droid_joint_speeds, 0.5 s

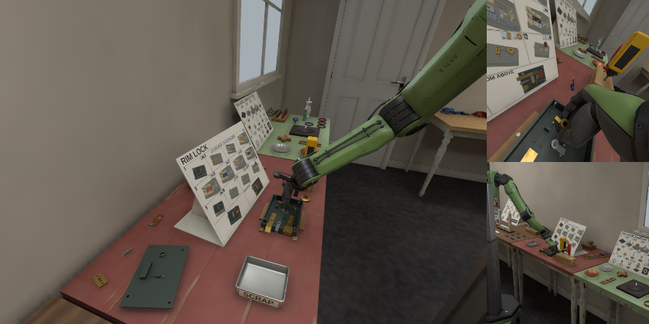R joints -19 36 67 -62 130, 197 -558 29, 14 -7 -99, -49 -87 -1, 19, tips 16 27 124, 24 65 126, 6 59 123, -10 43 56. Torso joints 896. Base. Camera 557 70 550, -25 -85 -45, -96 27 3

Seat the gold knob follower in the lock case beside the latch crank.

[-0.08, 0.04, 0.15, -0.06, 0.06, 0.76, -0.001, 0.002, 0.000, 0.000, 0.000, 0.000, 0.002, 0.009, 0.003, 0.000, 0.000, 0.000, 0.000, 0.000, 0.000, 0.000]
